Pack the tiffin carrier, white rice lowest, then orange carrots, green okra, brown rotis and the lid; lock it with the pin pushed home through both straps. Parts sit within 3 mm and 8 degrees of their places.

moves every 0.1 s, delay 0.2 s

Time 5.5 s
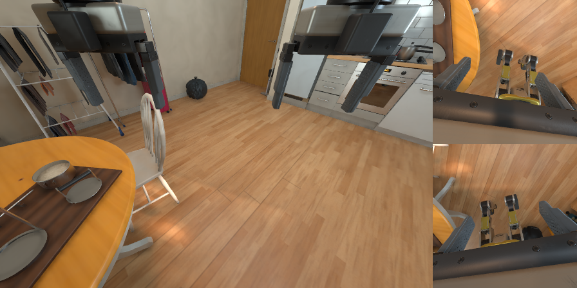C539 R541524307500600500599500488110e597482260 L459524309500600500599500489110e399483271

B500500506
B502500513
B506500521
B509500528
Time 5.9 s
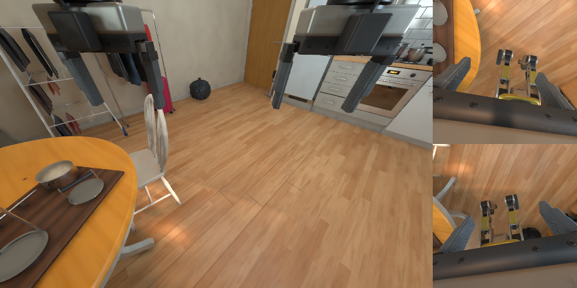C539 R541524307500600500599500488110e597482263 L459524309500600500599500489110e399483272

B511500534
B512501540
B514501546
L499500500 B516501551
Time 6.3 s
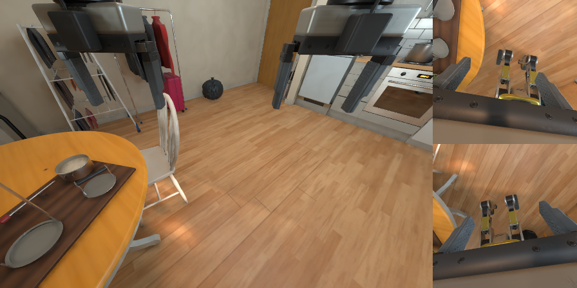C539 R541524307500600500599500488110e597482261 L459524309500600500599500489110e399483273

B517500556
B518501561
R499500500 B519501566
B520501570
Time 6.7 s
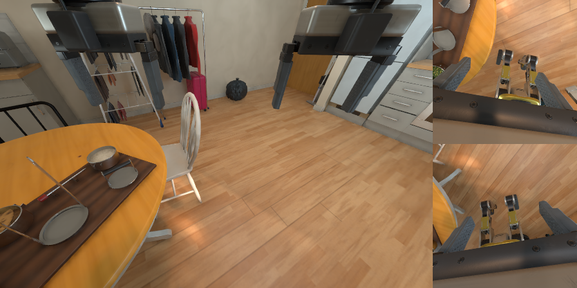C539 R541524307500600500599500488110e596482263 L459524309500600500599500489110e398483272

B521501573
B522502576
L499500500 B523502578
B524502580
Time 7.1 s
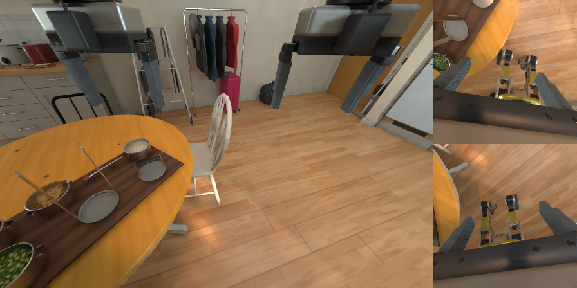C539 R541524307500600500599500488110e597482259 L459524309500600500599500489110e400483274

B524502581
B524502582
B524502583
B524502582
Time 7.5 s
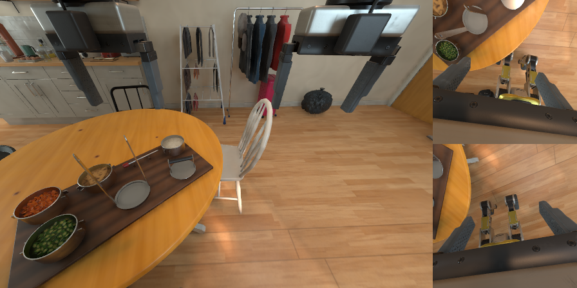C539 R541524307500600500599500488110e596482263 L459524309500600500599500489110e398483272

B524502581
B523501579
B522501577
B522502575
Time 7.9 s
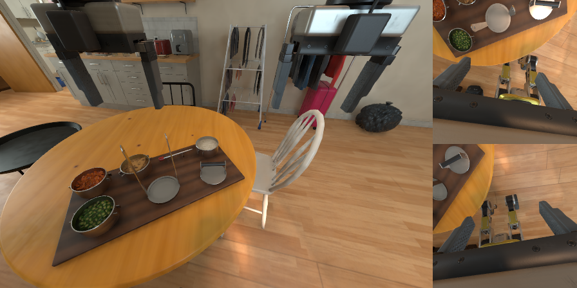C539 R541524307500600500599500488110e598482259 L459524309500600500599500489110e400483274

B521502572
B520501568
B518501563
B517501559
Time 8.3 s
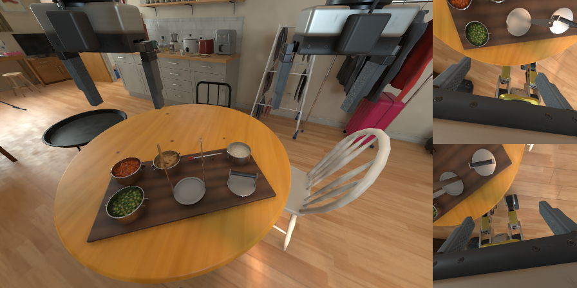C539 R541524307500600500599500488110e598482259 L459524309500600500599500489110e400483273

L500500500 B516501554
B515500549
B513500543
B510500537
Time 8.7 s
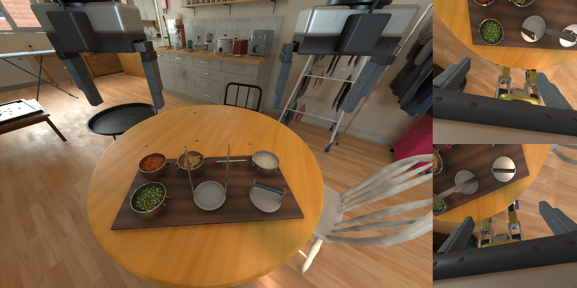C539 R541524307500600500599500488110e596482263 L459524309500600500599500489110e399483272

B509501531
B507501524
R501500500 L501500501 B505500517
B503500511
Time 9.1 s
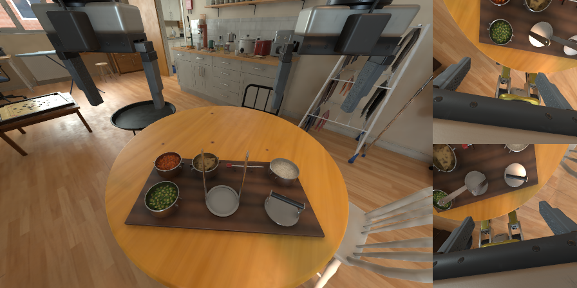C539 R541524307500600500599500488110e597482262 L459524309500600500599500489110e399483273

hold
hold
hold
hold
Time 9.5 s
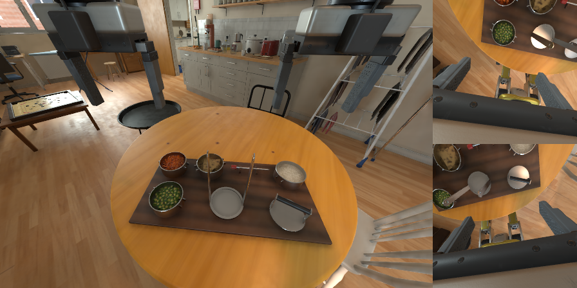C539 R541524307500600500599500488110e597482263 L459524309500600500599500489110e399483272

hold
R504507502500504500494 L499509504500504500496
R509516505500508500482 L498519509500510500489
R515527509500512500500 L496527513500514500500
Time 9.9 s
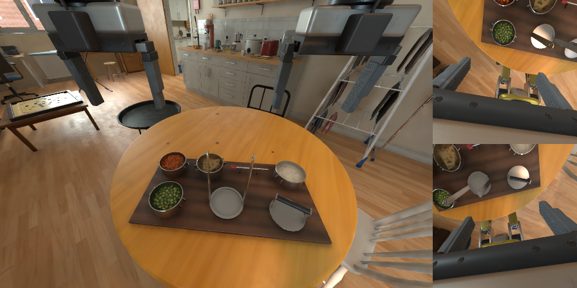C539 R542525307500600500599500486104e597483263 L459525310500600500599500487106e399483273

R519536511500515500490 L496531514500517500493
R522541512500516500500e513515500 L496532514500518500500
R524542513500515500491e513515499 L496530514500518500492
R524542513500513500500e512517501 L496527513501519500500
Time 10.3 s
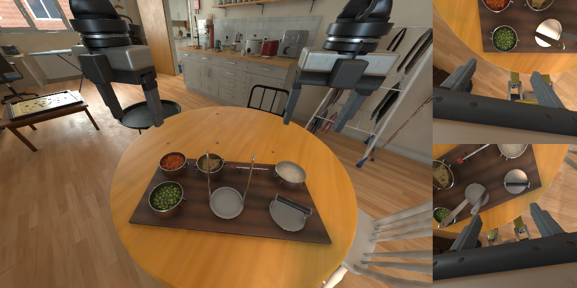C539 R548538311500600500595500468082e601487263 L458536315500600500594500466092e397488276

R523543512500512500489e511518502 L497525512501519500493
R522543512500513500500e510518502 L497523510500518500500
R523542513500515500489e508517503 L497521510500518500493
R523542513500516500500 L498519509500519500500
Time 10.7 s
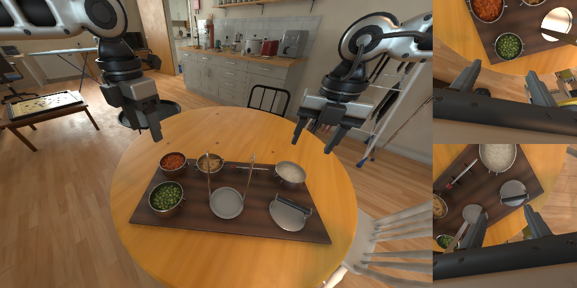C539 R560559317500600500585500447062e607497264 L456550321500600500578500438077e396496281

R522542512501516500488 L498519509500518500493
R521541511501516500500 L497521510501518500500e500508504
R519541510500515500490e505524505 L496523511501518500493e500508505
R518542510500515500500e504525506 L496525511500519500500e501511507
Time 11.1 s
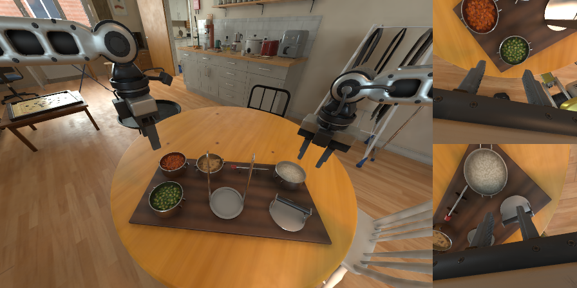C539 R569576322500600500571500430039e610503265 L455558325500600500560500420063e396499283

R517541509500514499495 L497527512500519500493e501512507
R510531505501511499500 L497528512500518500500e502513508
R504520502501508500500 L496529512500518500492e502513508
R501510501 L495532513500519500500e503514508
